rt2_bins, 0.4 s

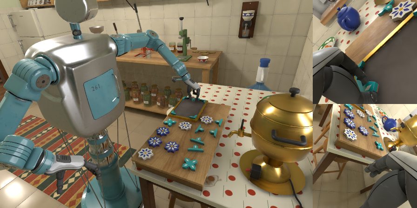R 307 -369 196, 0 0 -100, 57 82 0, 96, tips 15 -12 123, 21 106 124, 4 106 125. L 435 475 102, 0 1 -100, -100 3 0, 7, tips 15 -32 124, 15 -64 126, 7 -44 67. Base. Camera 750 -607 694, -42 77 -48, 89 45 -8

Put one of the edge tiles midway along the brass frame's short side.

0 128 128 128 128 128 128 0 128 128 128 128 128 128 128 128 128 128 131 123 128 128 128 255 128 128 128 128 128 128 128 128 128 128 128 128
